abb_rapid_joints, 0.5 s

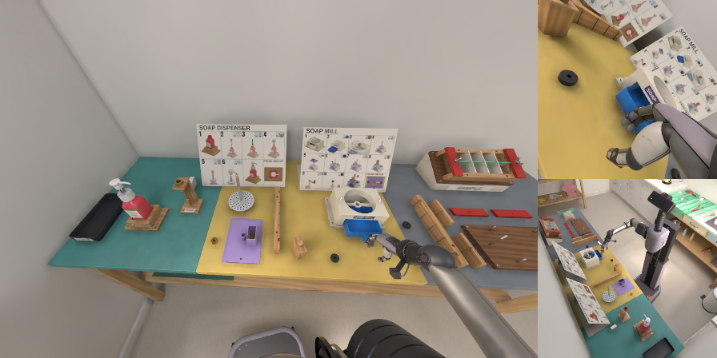R joints 121 133 49 114 -107 -47 -16, 304 -437 51, 0 0 -100, 100 3 0, 38, tips 13 14 105, 20 64 105, 5 65 105, -9 34 56. Torso joints 828. Base. Head -12 46. Camera 127 -19 682, 68 -14 -72, -20 -98 0
MoveAbsJ [120.6,133.1,48.7,114.4,-106.7,-47.3,-15.6], vmax, fine, tool0;
g_MoveTo 37.6;
Set_thumb [12.6,14.1,104.5];
Set_index [19.7,64.1,105.1];
Set_middle [5.1,64.5,105.5];
Set_ring [-8.6,33.8,55.7];
Set_torso [827.9];
Set_base [0.0,0.0,0.0];
Set_head [-11.6,45.8];

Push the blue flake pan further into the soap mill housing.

MoveAbsJ [129.9,121.4,38.5,104.0,-106.3,-43.8,-11.4], vmax, fine, tool0;
Set_thumb [12.5,14.2,104.0];
Set_index [19.7,64.3,105.1];
Set_middle [5.1,64.5,104.7];
Set_ring [-8.6,33.8,55.8];
Set_torso [829.0];
Set_base [0.1,0.1,0.0];
